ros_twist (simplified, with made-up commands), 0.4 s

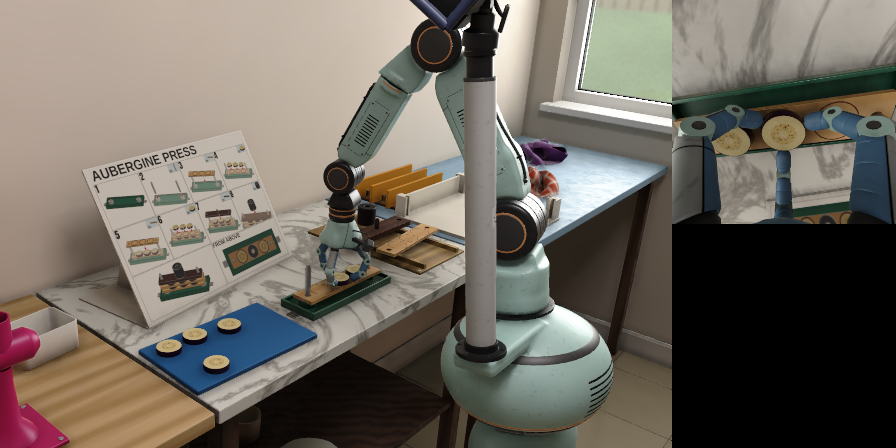R 335 90 30, 0 0 -100, 63 78 0, 50, tips 0 -34 137, 28 16 134, -28 16 134. Base. Camera -595 1218 721, 60 -72 -36, -75 -65 5

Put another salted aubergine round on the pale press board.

twist: {linear: {x: 0.000, y: 0.000, z: 0.003}, angular: {x: 0.00, y: 0.00, z: 0.00}}
gripper: {position: 0.058}
thumb: {thumb_x: 0.000, thumb_y: -0.002, thumb_z: -0.002}
index: {index_x: 0.002, index_y: 0.002, index_z: 0.004}
middle: {middle_x: -0.002, middle_y: 0.002, middle_z: 0.004}
cmd_vel: {linear: {x: 0.000, y: 0.000}, angular: {z: 0.000}}
